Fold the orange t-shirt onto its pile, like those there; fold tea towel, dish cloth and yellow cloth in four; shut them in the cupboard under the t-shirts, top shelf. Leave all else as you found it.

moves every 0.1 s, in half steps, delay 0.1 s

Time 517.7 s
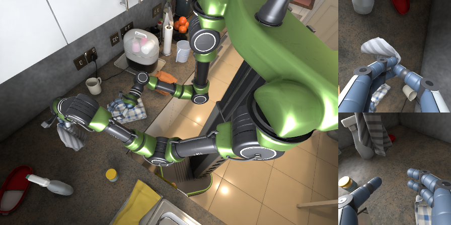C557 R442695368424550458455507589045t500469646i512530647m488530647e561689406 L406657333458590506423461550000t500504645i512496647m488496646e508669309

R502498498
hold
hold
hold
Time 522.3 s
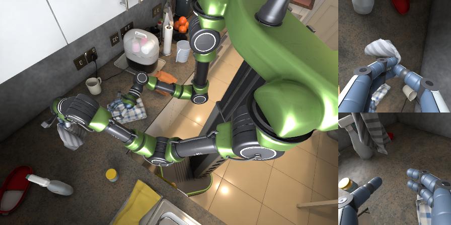C557 R441696368426553459460513591043t500469646i512530647m488530647e560689406 L406657333458590506423461550000t500504645i512496647m488496646e508669309

R483526506481520468500
R484524502481520468500
R486524502479520468500
R486522500479520468500
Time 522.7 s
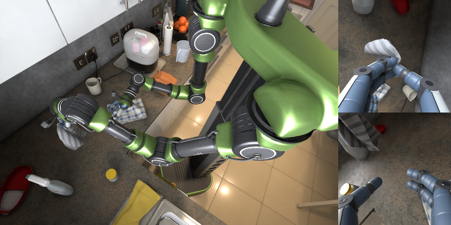C557 R438702369432563461475530592043t500469646i512530647m488530647e556689406 L406657333458590505423461550000t500504645i512496647m488496646e508669309

R488520501479520468500
R488520499479520468500
R488518497479520468500
R488516497477520467500
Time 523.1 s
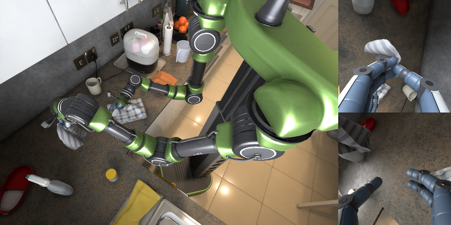C557 R435706370441571461494545589043t500469646i512530647m488530647e552690406 L406657333458590505423461550000t500504645i512496647m488496646e508669309

R489514495477518469500
R489514495477518469500
R489512493477518469500
R489512491477518469500
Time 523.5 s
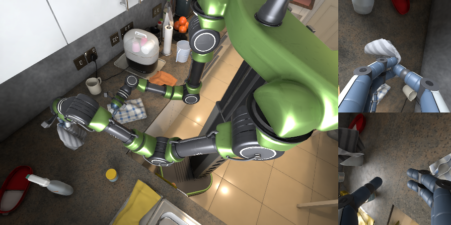C557 R433709369451576456514556582043t500469646i512530647m488530647e548690406 L406657333458590505423461550000t500504645i512496647m488496646e508669309

R489508491475518469500
R489506489475518469500
R489504489475518469500
R487502489475516471500
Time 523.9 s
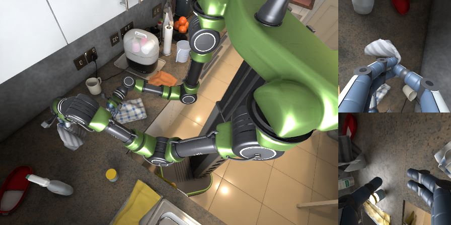C557 R431711367461577450534563570043t500469646i512530647m488530647e544690406 L406657333458590505423461550000t500504645i512496647m488496646e508669309

R487500489475516471500
R487500489473516471500
R487498489473516471500
R485496488473516471500
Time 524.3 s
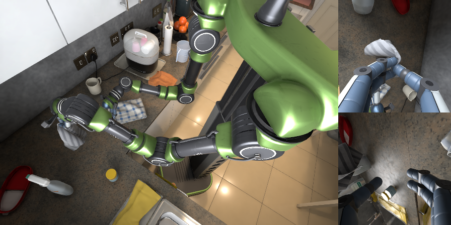C557 R428711365470575441553564555043t500469646i512530647m488530647e540690406 L406657333458590505423461550000t500504645i512496647m488496646e508669309

R485494486473516471500
R483490486473516471500
R483490486473516471500
R481488488473516473500
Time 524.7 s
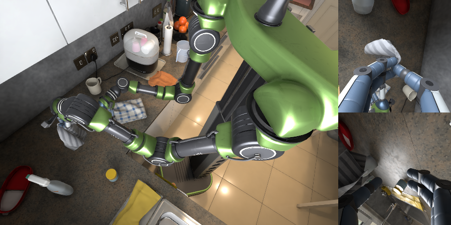C557 R425711362477569431569561539043t500469646i512530647m488530647e536690406 L406657333458590505423461550000t500504645i512496647m488496646e508669309

R481486488471516473500
R479484488471516473500
R479484490471516473500
R477482489471514473500
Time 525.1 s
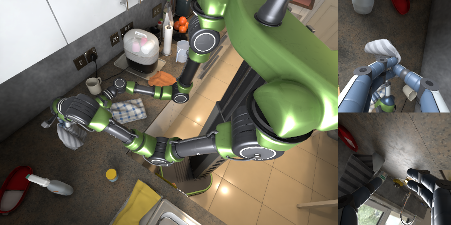C557 R421708360482560422582553521043t500469646i512530647m488530647e533690406 L406657333458590505423461550000t500504645i512496647m488496646e508669309

R475480491469514474500
R475480493469514474500
R475480493471514475500
R478482496476512479500
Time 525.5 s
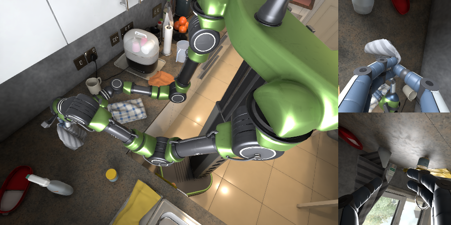C557 R417705358484547413591540505043t500469646i512530647m488530647e529689407 L406657333458590505423461550000t500504645i512496647m488496646e508669309

R484486496481510486500
R492490497489506493500
hold
hold
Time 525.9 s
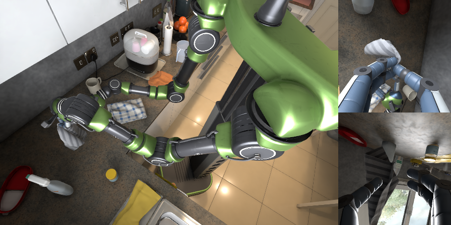C557 R413702358483537409595530494043t500469646i512530647m488530647e527689407 L406657333458590505423461550000t500504645i512496647m488496646e508669309

hold
hold
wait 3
R504498496
hold
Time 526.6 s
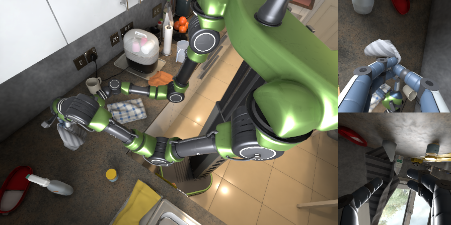C557 R413702358482537409595530494043t500469646i512530647m488530647e526689407 L406657333458590505423461550000t500504645i512496647m488496646e508669309

hold
hold
R501502494
R499504488
R496508477
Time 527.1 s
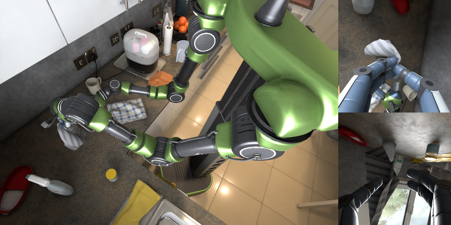C557 R413702357482537409595530494043t500469646i512530647m488530647e527689406 L406657333458590505423461550000t500504645i512496647m488496646e508669309

R497510470
R496512465
R496512463
R496514463
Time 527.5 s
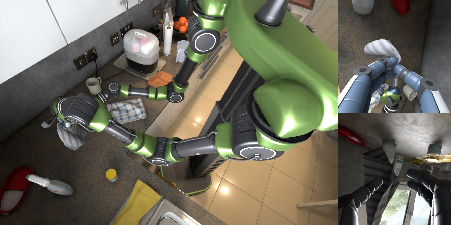C557 R412704352483537409595530494043t500469646i512530647m488530647e526689406 L406657333458590505423461550000t500504645i512496647m488496646e508669309

R496514463
R496512463
R496512463
R497510470
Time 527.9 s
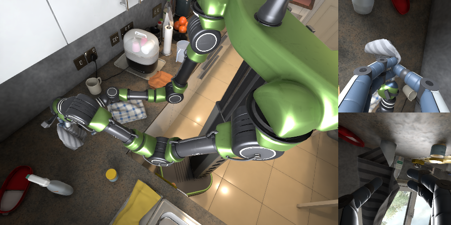C557 R411707346483537409595530494043t500469646i512530647m488530647e524688404 L406657333458590505423461550000t500504645i512496647m488496646e508669309

R498508478
R501502488
hold
hold
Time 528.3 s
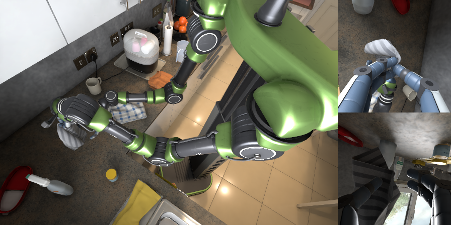C557 R410709342483537409595530494043t500469646i512530647m488530647e523688403 L406657333458590505423461550000t500504645i512496647m488496646e508669309

hold
hold
hold
hold
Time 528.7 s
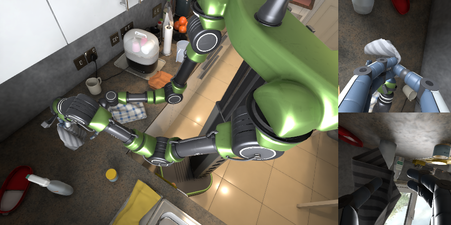C557 R410709342482537409595530494043t500469646i512530647m488530647e523688403 L406657333458590505423461550000t500504645i512496647m488496646e508669309

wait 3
R502498498
Rt500502500i500498500m500497500
R502496498t500505500i500495500m500494500
R502494496500498498500t500505500i500495500m500494500
R502492496t500505500i500495500m500494500
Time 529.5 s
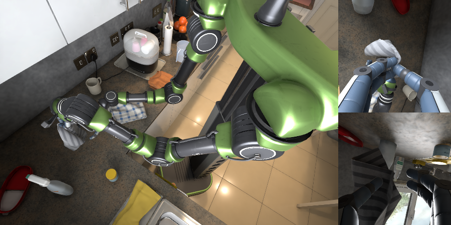C557 R410709341482537409595530494039t500471646i512528647m488527647e523688403 L406657333458590505423461550000t500504645i512496647m488496646e508669309

Rt500505500i500495500m500494500
Rt500505500i500495500m500494500
Rt500505500i500495500m500494500
Rt500505500i500495500m500494500
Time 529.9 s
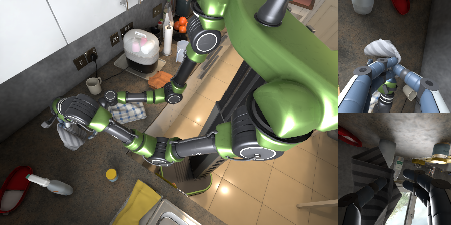C557 R410708341484537409595529495026t500478646i512522647m488520647e522688403 L406657333458590505423461550000t500504645i512496647m488496646e508669309

Rt500505500i500495500m500494500
Rt500505500i500494500m500494500
Rt500505500i500494500m500494500
Rt500505500i500494500m500494500
